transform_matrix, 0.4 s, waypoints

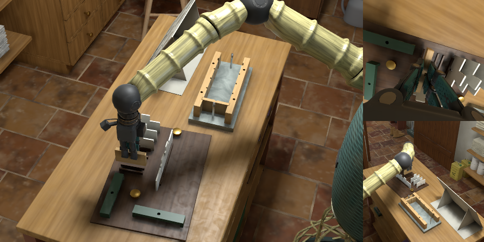R 827 135 102, 1 1 -100, 10 -100 0, 11. Camera 345 1178 1415, 20 -67 -72, -95 -31 2
matrix: 0.995 0.097 0.007 0.827 0.097 -0.995 0.005 0.135 0.008 -0.004 -1.000 0.102; gripper: 0.011

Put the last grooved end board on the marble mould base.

matrix: 0.936 0.351 0.005 0.810 0.351 -0.936 0.001 0.088 0.005 0.001 -1.000 0.172; gripper: 0.000
